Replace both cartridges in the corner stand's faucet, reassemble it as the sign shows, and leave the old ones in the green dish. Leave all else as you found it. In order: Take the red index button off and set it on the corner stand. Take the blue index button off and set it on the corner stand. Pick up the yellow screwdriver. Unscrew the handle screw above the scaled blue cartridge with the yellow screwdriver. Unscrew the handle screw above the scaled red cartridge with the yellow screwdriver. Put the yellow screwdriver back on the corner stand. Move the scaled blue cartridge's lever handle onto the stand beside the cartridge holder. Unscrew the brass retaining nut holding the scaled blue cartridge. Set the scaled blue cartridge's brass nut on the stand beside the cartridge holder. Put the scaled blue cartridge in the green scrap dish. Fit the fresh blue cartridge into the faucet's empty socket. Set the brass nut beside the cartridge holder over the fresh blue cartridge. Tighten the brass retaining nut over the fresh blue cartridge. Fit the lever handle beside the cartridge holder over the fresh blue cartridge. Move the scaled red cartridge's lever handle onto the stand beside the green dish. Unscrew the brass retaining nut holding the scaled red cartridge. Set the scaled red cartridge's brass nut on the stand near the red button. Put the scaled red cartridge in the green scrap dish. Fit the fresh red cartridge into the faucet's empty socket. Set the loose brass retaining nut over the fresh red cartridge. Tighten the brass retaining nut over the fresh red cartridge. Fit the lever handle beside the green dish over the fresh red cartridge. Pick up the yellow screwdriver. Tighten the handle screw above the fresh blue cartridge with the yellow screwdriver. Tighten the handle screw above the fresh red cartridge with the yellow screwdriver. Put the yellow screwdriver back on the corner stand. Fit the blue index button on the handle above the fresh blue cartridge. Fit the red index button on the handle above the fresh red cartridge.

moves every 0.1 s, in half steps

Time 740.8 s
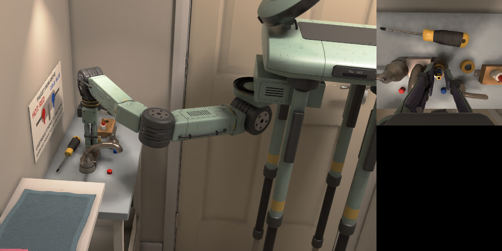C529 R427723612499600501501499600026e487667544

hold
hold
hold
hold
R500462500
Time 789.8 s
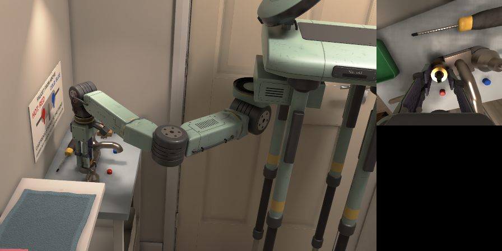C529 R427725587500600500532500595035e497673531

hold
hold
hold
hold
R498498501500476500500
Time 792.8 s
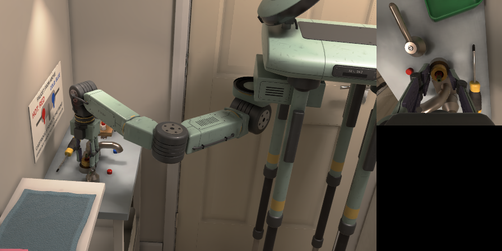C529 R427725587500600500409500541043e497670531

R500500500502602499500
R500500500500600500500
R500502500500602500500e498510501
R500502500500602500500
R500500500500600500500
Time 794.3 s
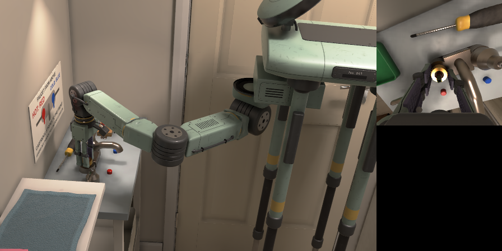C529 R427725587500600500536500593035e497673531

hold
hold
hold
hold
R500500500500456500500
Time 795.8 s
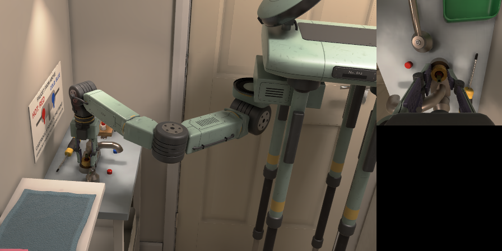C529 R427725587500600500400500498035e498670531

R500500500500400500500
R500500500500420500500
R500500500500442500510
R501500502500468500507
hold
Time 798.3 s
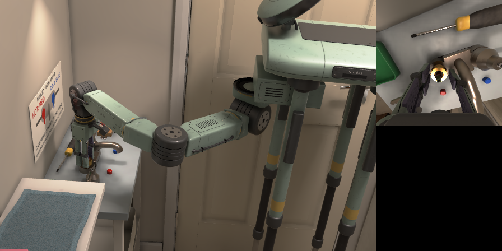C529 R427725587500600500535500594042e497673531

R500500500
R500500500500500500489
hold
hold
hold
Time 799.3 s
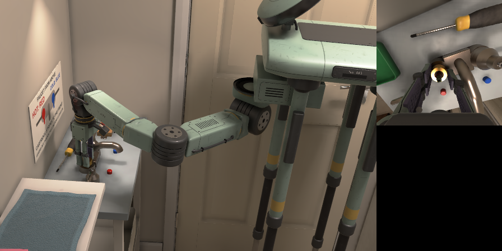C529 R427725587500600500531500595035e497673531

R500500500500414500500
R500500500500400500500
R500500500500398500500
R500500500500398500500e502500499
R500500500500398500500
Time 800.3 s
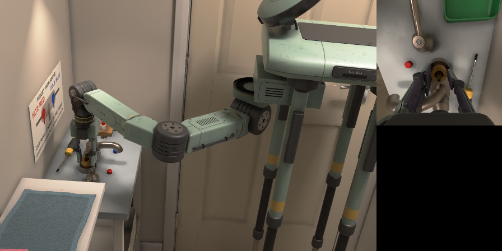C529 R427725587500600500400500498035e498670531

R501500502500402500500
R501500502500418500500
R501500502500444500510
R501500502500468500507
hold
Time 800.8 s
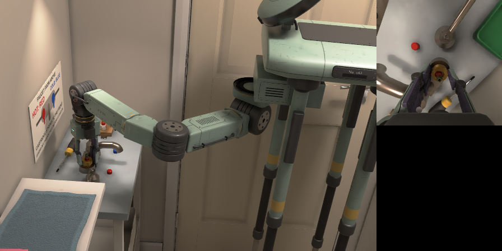C529 R427725587500600500416500445042e498669531

hold
hold
hold
R499500498500508500500
R499500498500542500500
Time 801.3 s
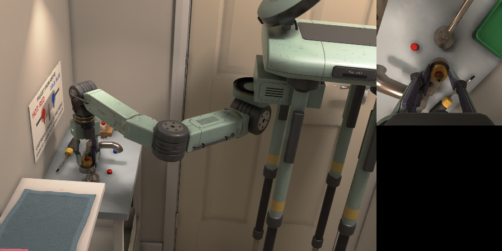C529 R427725587500600500413500451042e498669531

R500500500500580500500
R501500502500598500500
R500500500500602500500
R500500500500602500500
R500500500500602500500
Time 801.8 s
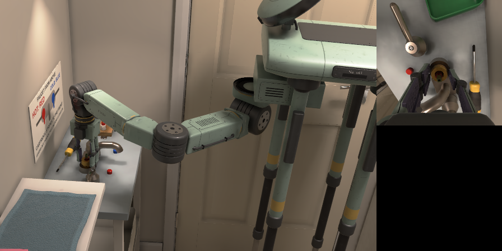C529 R427725587500600500408500539042e498670531

R500500500500604500500
R500500500500602500500
R500500500500600500500e496512501
R500500500500602500500
R500502500500602500500
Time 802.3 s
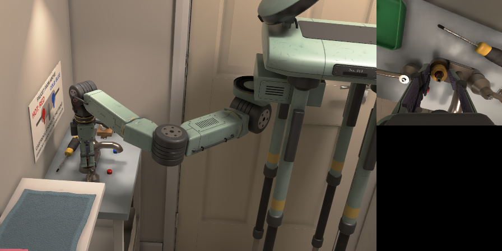C529 R427725587500600500480500598042e497672531

R500502500500600500500
R500500500500580500500
R500498500500558500500
R500500500500530500500
R500500500500510500500
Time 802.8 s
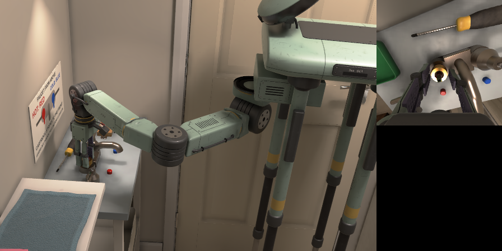C529 R427725587500600500535500594042e497673531

hold
R500500500500500500489
hold
hold
hold
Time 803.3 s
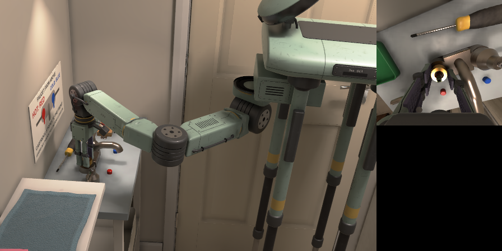C529 R427725587500600500535500594035e497673531

hold
hold
hold
hold
R500494500500458500500
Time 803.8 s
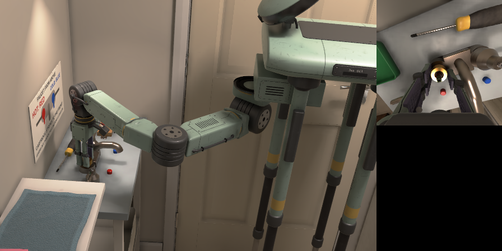C529 R427725587500600500530500595035e497673531

R500494500500414500500
R500494500500400500500
R500494500500398500500
R500494500499398498500
R500494500499398498500
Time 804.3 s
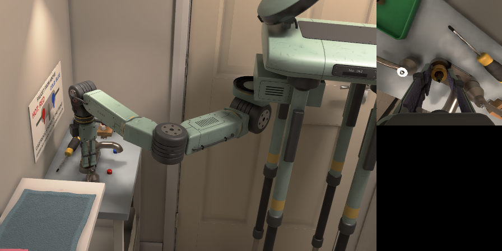C529 R427725587501600500441500581035e497671531

R500494500498396501500
R500494500498398501500e500498500
R500494500500398500500
R500494500500398500500
R500494500500396500500
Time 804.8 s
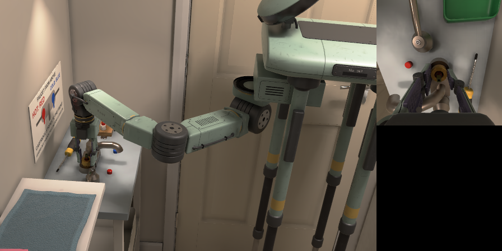C529 R427725587500600500400500498035e497670531

R501494502500400500500
R501494502500420500500
R501494502500444500510
R500494500500468500507
R500496500
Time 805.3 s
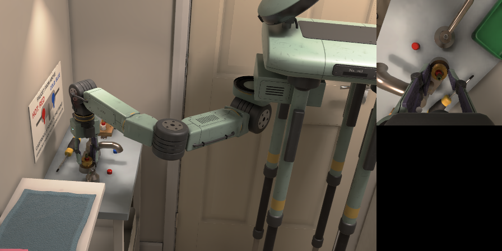C529 R427723587500600500416500445042e497668531

hold
R500504500500500500500
hold
R502500499500508500500
R502500499500544500500
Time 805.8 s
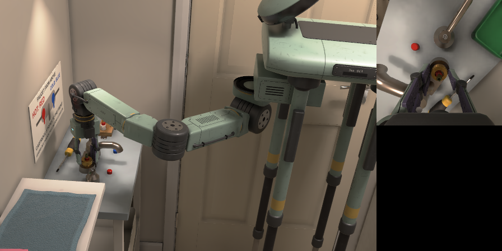C529 R427724587500600500413500451042e498668531

R500500500500580500500
R500500500500598500500
R500500500500600500500
R500500500500602500500
R500500500500602500500
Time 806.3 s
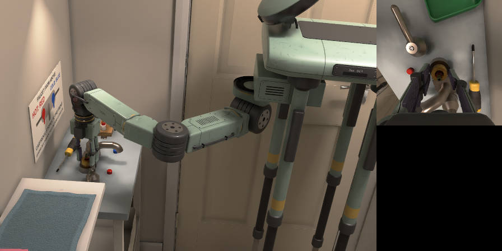C529 R427724587500600500409500540042e498669531

R498500501500600500500
R500500500500600500500e498510501
R500500500500602500500
R500500500500602500500
R500498500500604500500
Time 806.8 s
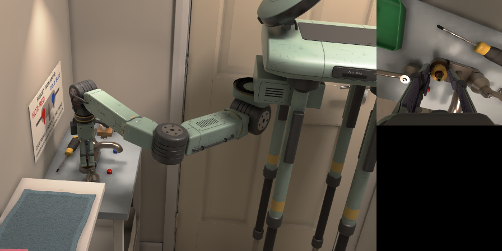C529 R427724587500600500481500598042e497671531

R500500500499596498500
R500502500499578498500
R500502500500558500500
R500500500500530500500
R500498500500510500500
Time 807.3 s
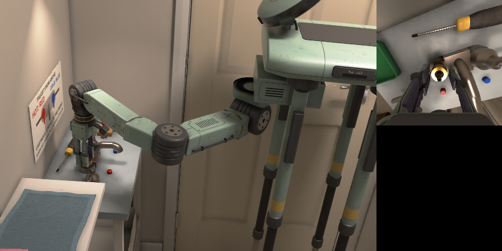C529 R427724587500600500535500594042e497672531

hold
R500500500500498500489
hold
R500500500500500500500
hold
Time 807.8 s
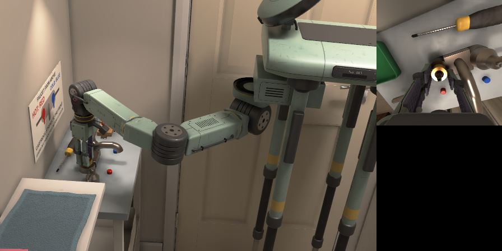C529 R427724587500600500535500594035e497672531

hold
hold
hold
hold
hold
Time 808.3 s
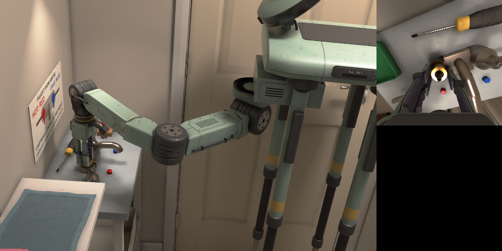C529 R427724587500600500535500594035e497672531

hold
R500504500
hold
hold
R500510500500458500500
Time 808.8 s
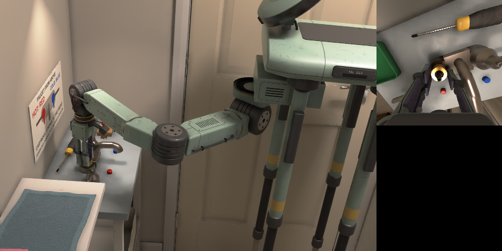C529 R427724587500600500531500595035e497672531

R500510500500414500500
R500508500500398500500
R500508500500396500500
R500508500500396500500
R500508500500396500500
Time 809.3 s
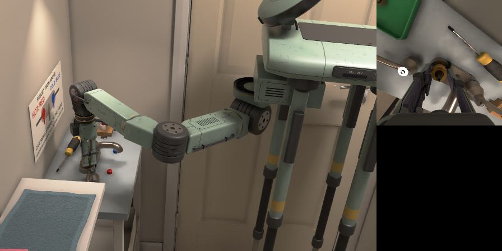C529 R427724587500600500441500581035e497670531

R500508500500396500500
R500508500500398500500
R500508500500398500500
R500508500502396499500e500502500
R500508500502396499500e500502500
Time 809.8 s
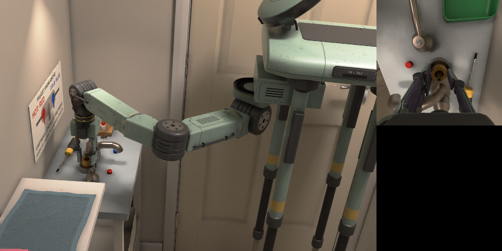C529 R427724587500600500400500498035e498668531

R500508500500398500500
R500508500500418500500
R500508500500442500510
R500508500500468500507
hold
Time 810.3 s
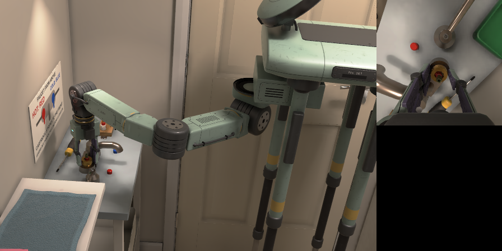C529 R427725587500600500416500446042e498667531

R500498500500498500500
hold
R500500500
R500500500500508500500
R500500500500542500500
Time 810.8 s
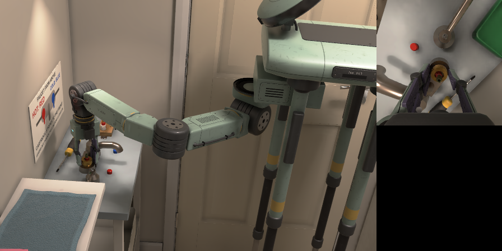C529 R427725587500600500413500451042e498667531

R500500500500580500500
R500500500500598500500
R500500500500602500500
R500500500500600500500
R501502502500600500500
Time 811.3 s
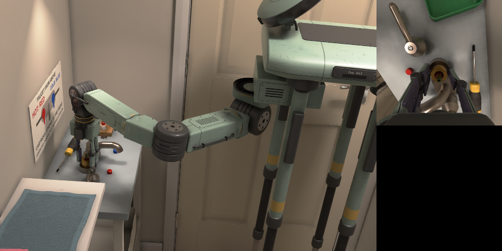C529 R427725587500600500408500540042e498669531

R500502500500602500500
R500500500500600500500
R500500500500602500500
R500500500500600500500e497512500
R500500500500602500500
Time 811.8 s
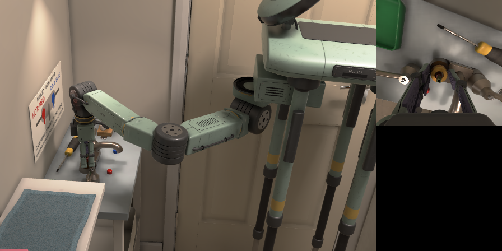C529 R427725587500600500480500598042e497671531

R500500500500598500500
R500502500499582498500
R500500500500558500500
R500500500500530500500
hold
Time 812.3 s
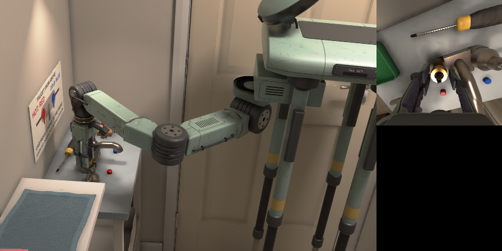C529 R427725587500600500535500594042e497672531

hold
R500500500500500500489
hold
hold
hold
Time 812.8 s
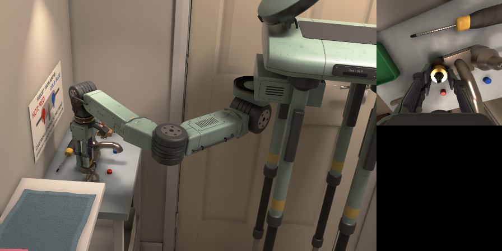C529 R427725587500600500535500594035e497672531

hold
hold
hold
hold
hold
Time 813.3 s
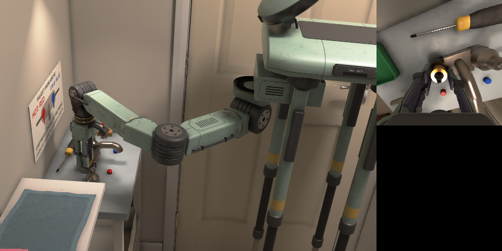C529 R427725587500600500535500594035e497672531

hold
R500496500
hold
hold
R500490500500456500500
